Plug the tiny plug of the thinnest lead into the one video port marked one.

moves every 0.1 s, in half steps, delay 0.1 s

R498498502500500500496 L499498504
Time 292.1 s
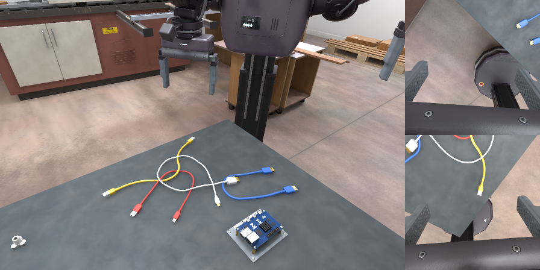C536 R492569392500600500404500528110e455486456 L598546353500600500404500529110e633475421

R502502500498498500500
R505508493498496500485
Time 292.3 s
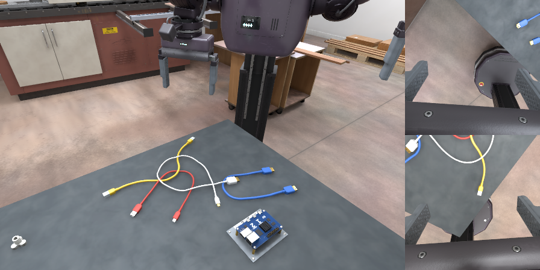C536 R492569392500600500404500528110e455486456 L598546354500600500404500529110e633475421

R512520479496492499500
R516530462492486500470
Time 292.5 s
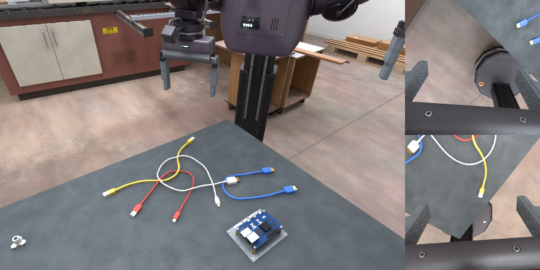C536 R493571390500600499403500526102e455486455 L598546354500600500404500529110e633475421

R523542448488482501500
R529552436484478500480 L500500502
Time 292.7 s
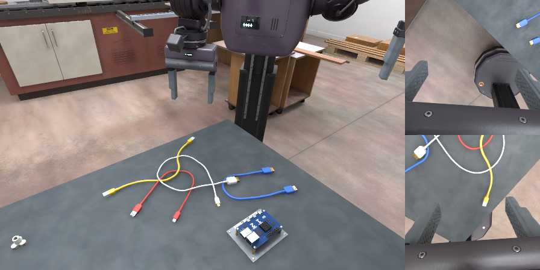C536 R495575385500600495402501520079e457488452 L598546354500600500404500529110e633475421

R533556429482474500500
R535558426482474500478e539532456
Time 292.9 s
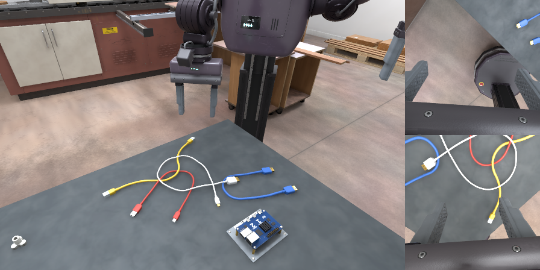C536 R499581377501599490401502511061e459491448 L598546353500600500404500529110e633475421

R533560429482472500500
R532564433482472500489
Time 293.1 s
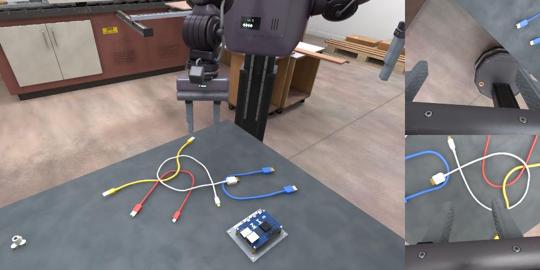C536 R502588368502599483400502501043e463494443 L598546353500600500404500529110e633476421

R527564440484476500500
R523564450485480499496
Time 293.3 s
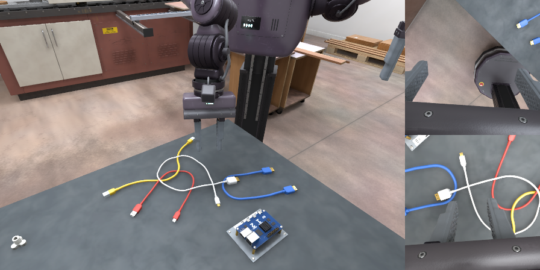C536 R506595361504597478400502490036e467499439 L598546353500600500404500529110e633476421

R519560459488484501500
R515558468492488500500
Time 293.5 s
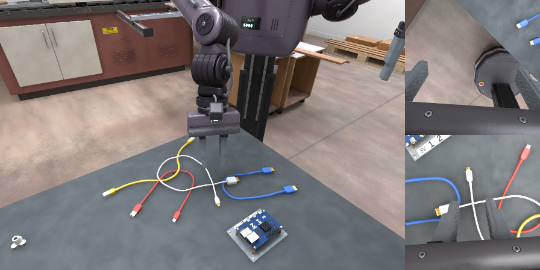C536 R509602356505596474401501483032e470504435 L598546353500600500404500529110e633476421

R511544477494492499500
R506530488494494499500
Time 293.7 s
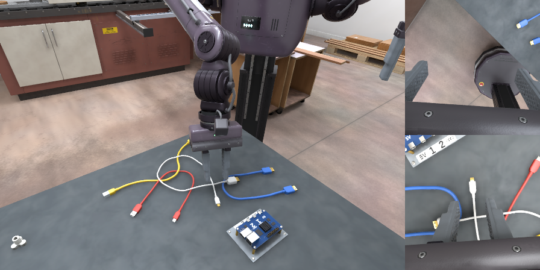C536 R510609352506596472402500479032e472509433 L598546353500600500404500529110e633476421

R502514498
R498504502
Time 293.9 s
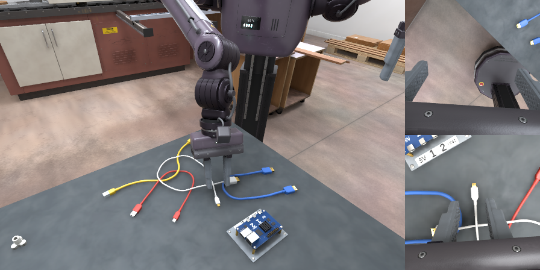C536 R511612351507595470403500477032e473512432 L598546353500600500404500529110e633476421

R498498502
hold
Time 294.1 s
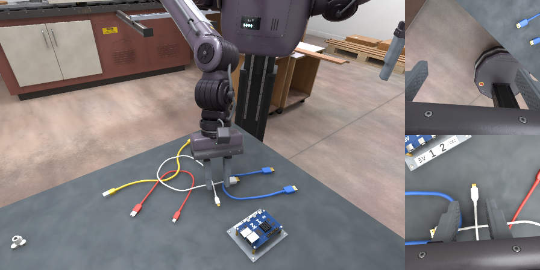C536 R511612351507595470403500477032e473512432 L598546354500600500404500529110e633476421

L498498502
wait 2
R497496507
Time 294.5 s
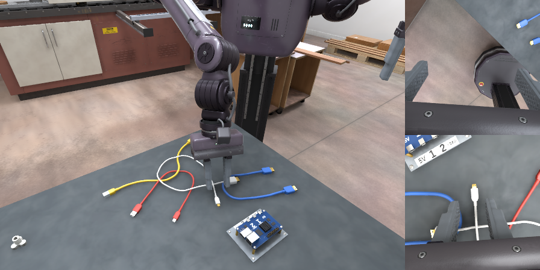C536 R511612350507595470403500477032e473512432 L598546353500600500404500529110e633475421

hold
hold
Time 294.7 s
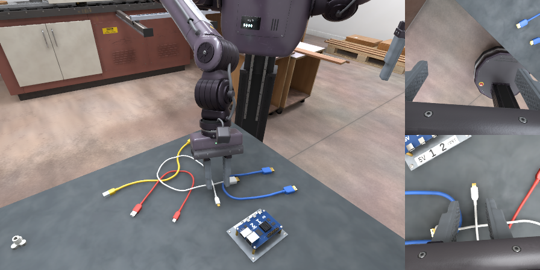C536 R511611351507595470403500477032e473512432 L598546353500600500404500529110e633475421

hold
R498506498500500500492
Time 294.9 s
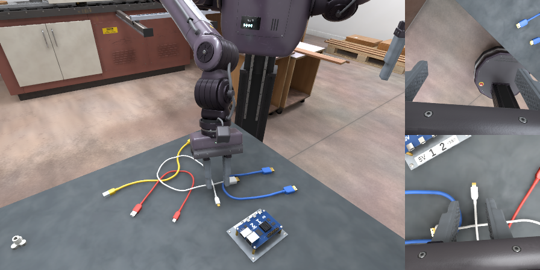C536 R511611351507595470403500477032e473512432 L598546353500600500404500529110e633475421

R499512496500502500500
R499522494
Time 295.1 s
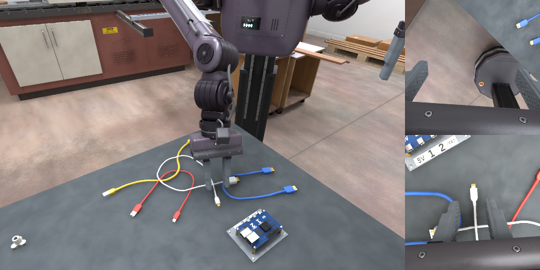C536 R511612350507595470403500477032e473512432 L598546353500600500404500529110e633475421

R498530490500502500500
R500528492500502500500e512538491
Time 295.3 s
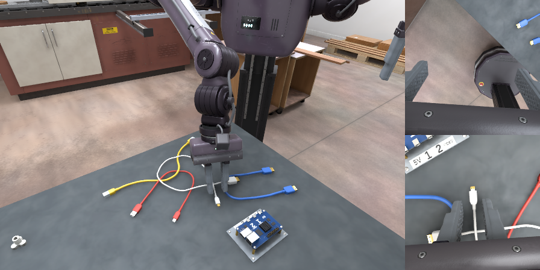C536 R511615349507595470402500478024e474514431 L598546353500600500404500529110e633475421

R499522496e507532494
R496516499e509522496
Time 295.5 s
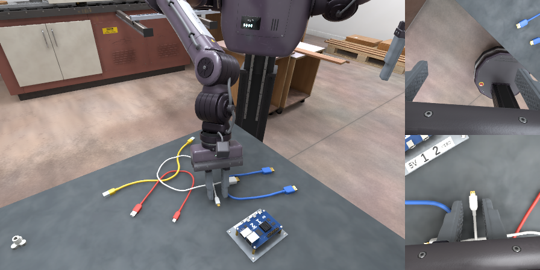C536 R511619348507595470402500479024e475518430 L598546353500600500404500529110e633475421

R500510500e507516496
R500504502
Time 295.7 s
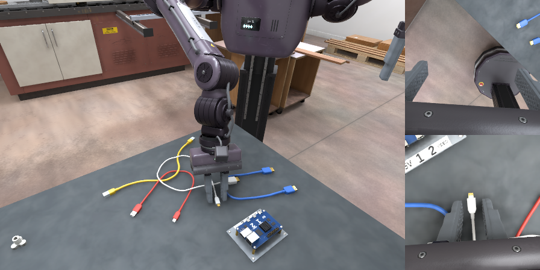C536 R511620348506595470402500479024e476520430 L598546353500600500404500529110e633476421

hold
hold
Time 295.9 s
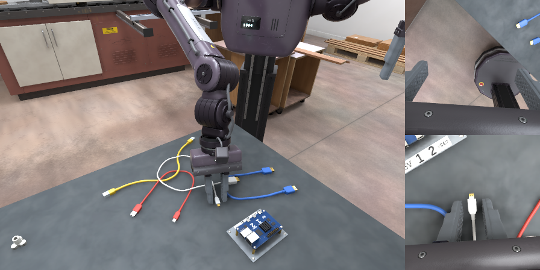C536 R511621347506595470402500479024e476521430 L598546353500600500404500529110e633475421

R498500502500500500476
hold
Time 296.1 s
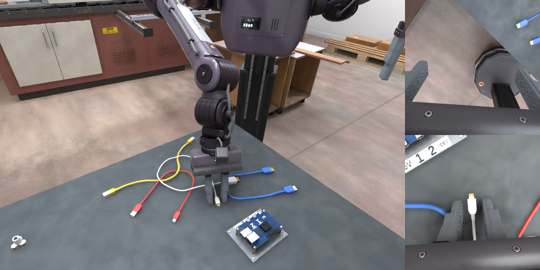C536 R511621347506595470402500479024e476521430 L598546353500600500404500529110e633475421

hold
hold
hold
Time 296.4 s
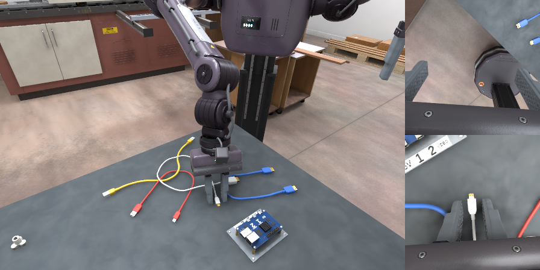C536 R511621347506595470402500479024e476521429 L598546353500600500404500529110e633475421

hold
hold
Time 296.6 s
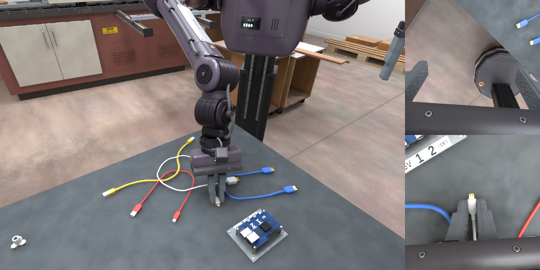C536 R511621347506595470402500479010e476521429 L598546353500600500404500529110e633475421

hold
R501488504
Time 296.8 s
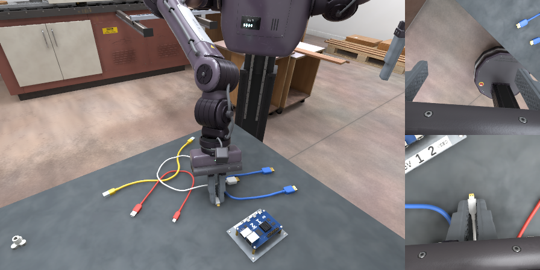C536 R511621347506595470402500479010e476521429 L598546353500600500404500529110e633475421

R504478501500496500500
R511468495498488498500
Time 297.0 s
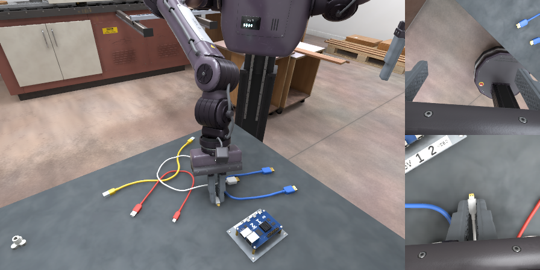C536 R511620348506595470402500479010e476521430 L598546353500600500404500529110e633475421

R521468493498480498500
R529478491498472498500
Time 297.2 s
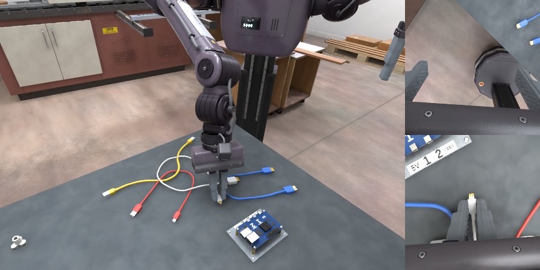C536 R512617347508595470403500475010e476519430 L598546353500600500404500529110e633475421

R532488489495466497500
R532496489495464497500
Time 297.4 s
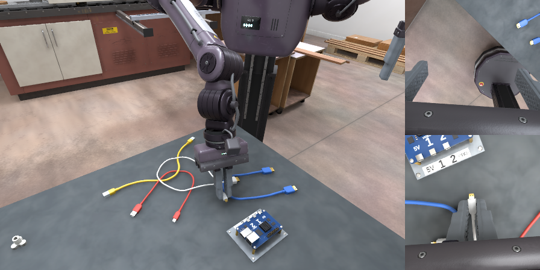C536 R515614345512595470406500465010e477518429 L598546354500600500404500529110e633475421

R530500487496466499500
R527500486496476499500
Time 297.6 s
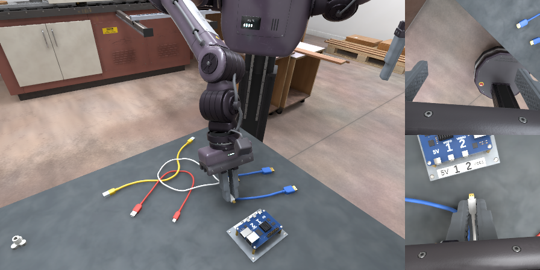C536 R519614344517594471412501452010e479518429 L598546353500600500404500529110e633475421

R522500487498488498500
R516502490
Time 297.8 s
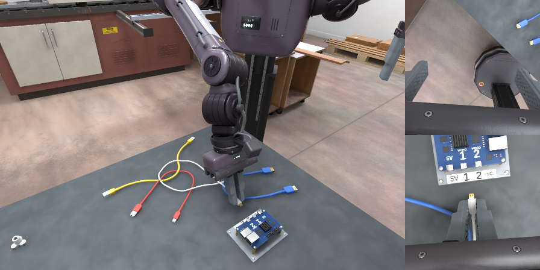C536 R522614342520594471417500443010e482520428 L598546353500600500404500529110e633475421

R510502491500498500500
R503500495
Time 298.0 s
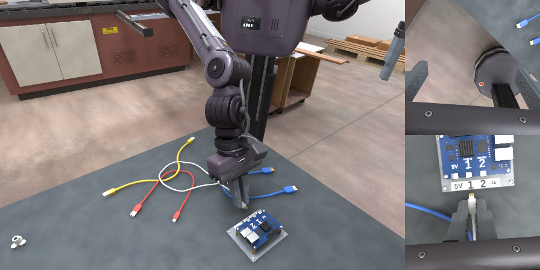C536 R525615340521594471419500442010e485521427 L598546353500600500404500529110e633475421

R500498502
hold
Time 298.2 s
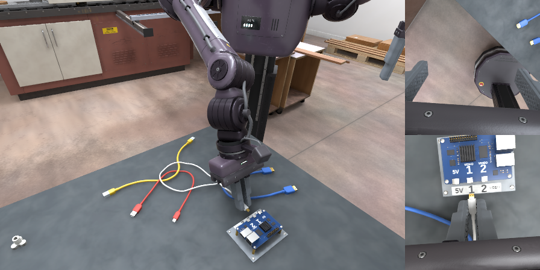C536 R525615339521594472419500441010e486522427 L598546353500600500404500529110e633475421

hold
R502498498502500502500
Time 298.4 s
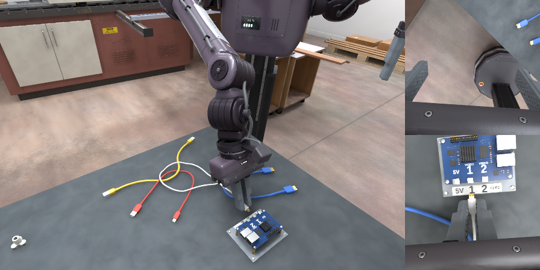C536 R525615339521594472419500441010e486522427 L598546353500600500404500529110e633475421

R505496495
R507496496
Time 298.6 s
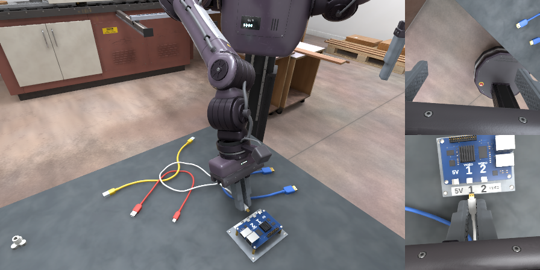C536 R525615339520594472419500441010e488522427 L598546354500600500404500529110e633475421

R503498495
R503500497
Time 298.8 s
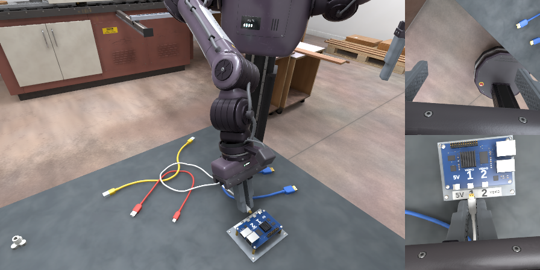C536 R526615337520594473419500441010e490523427 L598546353500600500404500529110e633475421

R502498500e518520498
R502496500e516522496
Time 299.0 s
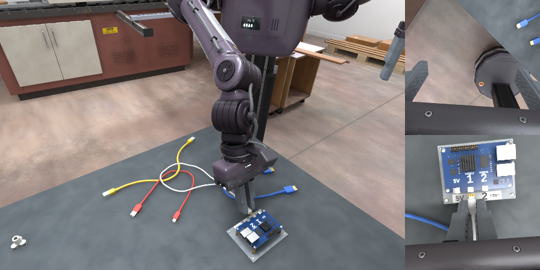C536 R527615337520594473419500441010e492524426 L598546353500600500404500529110e633475421

hold
hold
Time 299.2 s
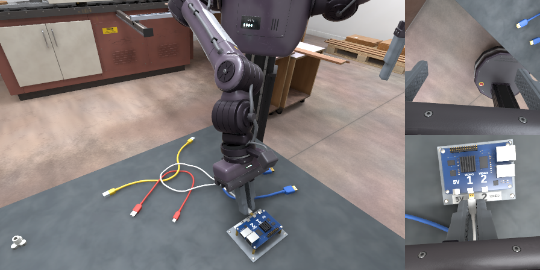C536 R527615336520594473419500441010e492525426 L598546353500600500404500529110e633475421

hold
R501496504
R500496508
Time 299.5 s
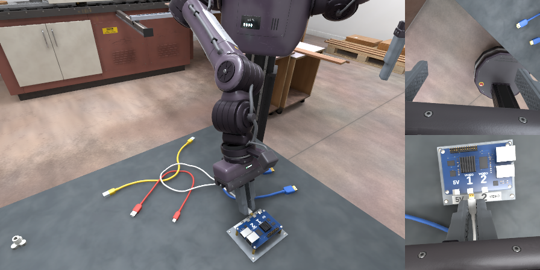C536 R527615336520594473419500441010e493526426 L598546353500600500404500529110e633475421

hold
R499496504
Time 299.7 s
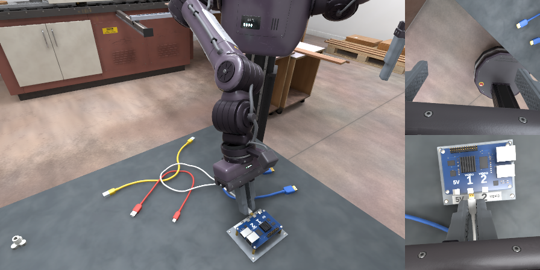C536 R527615337520594473419500441010e492525426 L598546353500600500404500529110e633475421

R500496502
R502496500
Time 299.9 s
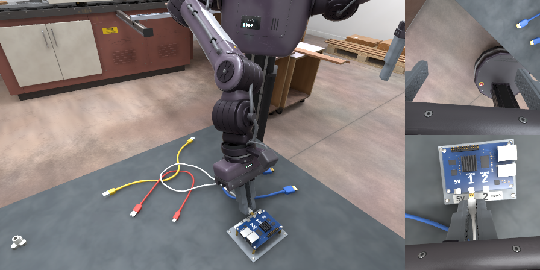C536 R527615337520594473419500441010e492525426 L598546353500600500404500529110e633475421

hold
hold
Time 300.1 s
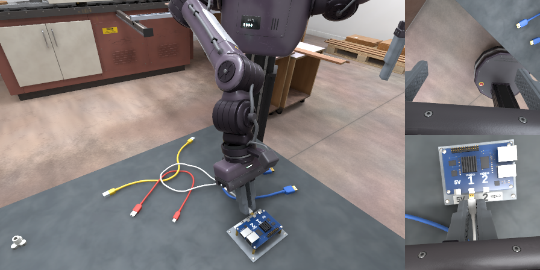C536 R527615337520594473419500441010e493526426 L598546353500600500404500529110e633475421

R502496500
R505496495
